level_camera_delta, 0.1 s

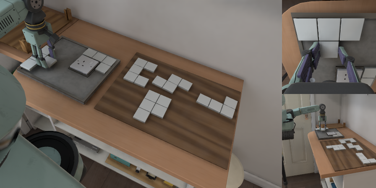R -319 592 635, 0 100 0, 44 0 90, 48. Base. Camera 644, 8 77 63, 99 -11 0

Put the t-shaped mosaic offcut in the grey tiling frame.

R499504499501501500490 B500500500
